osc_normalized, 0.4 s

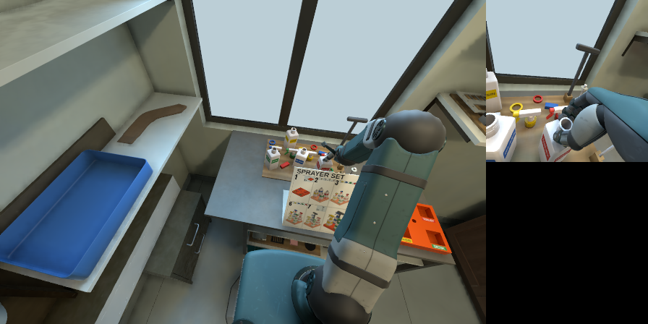R 660 -126 148, 25 28 -93, 75 -66 0, 19, tips 16 28 125, 24 60 125, 7 64 125. Base. Camera 13 187 855, 60 11 -79, 19 -98 0

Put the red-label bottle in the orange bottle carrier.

[0.010, 0.006, 0.003, -0.279, 0.184, 0.408, 0.93, -0.003, -0.002, -0.001, 0.000, 0.000, 0.000, 0.003, -0.006, -0.001, 0.000, 0.000, 0.000]
